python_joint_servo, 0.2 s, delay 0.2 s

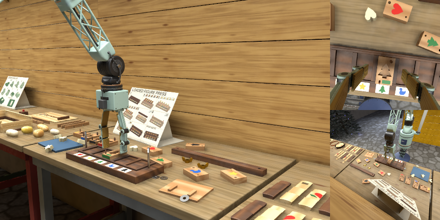R joints 1 44 100 0 36 -1, 826 -9 921, 1 0 -100, 1 -100 0, 106. Torso joints 146. Base. Camera -4 -1063 1306, 73 66 -17, 67 -74 -1
arm.servo_j([0.010, 0.763, 1.748, -0.006, 0.626, -0.016])
arm.gripper.move(0.106)
torso.move(0.146)
base.move(0.000, 0.000, 0.000)

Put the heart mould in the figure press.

arm.servo_j([-0.052, 0.769, 1.648, 0.001, 0.723, 0.359])
